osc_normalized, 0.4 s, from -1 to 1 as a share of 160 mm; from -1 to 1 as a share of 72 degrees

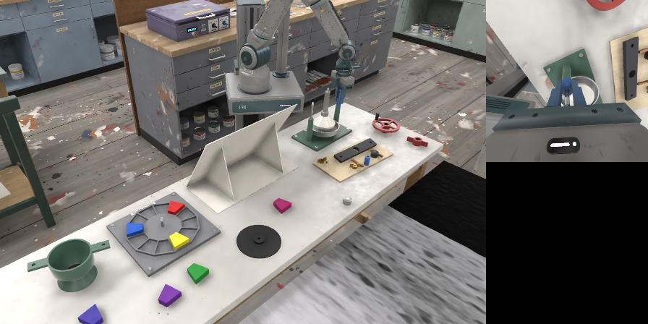R 253 355 145, 1 0 -100, 96 29 1, 18. Base. Camera 1821 -207 952, -81 7 -58, 9 100 0

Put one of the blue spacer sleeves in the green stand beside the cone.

[0.000, 0.000, 0.000, 0.000, 0.000, 0.000, 0.36, 0.000, 0.000, 0.000]
